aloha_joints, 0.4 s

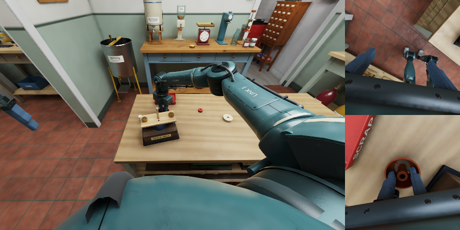R joints 86 17 -114 49 -75 69 92, 605 -181 40, 0 0 -100, -88 -47 0, 31. L joints 121 60 -104 106 -72 98 -135, 421 292 300, 0 0 -100, 0 -100 0, 110. Torso joints 403. Base. Head -23 46. Camera 104 -31 532, 64 -27 -72, -39 -92 0
[2.105, 1.054, -1.820, 1.855, -1.260, 1.710, -2.351, 1.00, 1.509, 0.304, -1.994, 0.854, -1.310, 1.200, 1.598, 0.28, 0.403, 0.000, 0.000, 0.000, -0.398, 0.799]

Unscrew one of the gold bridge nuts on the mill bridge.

[2.106, 1.055, -1.820, 1.856, -1.260, 1.710, -2.351, 1.00, 1.542, 0.314, -2.009, 0.883, -1.293, 1.209, 1.612, 0.33, 0.403, 0.000, 0.000, 0.000, -0.397, 0.798]
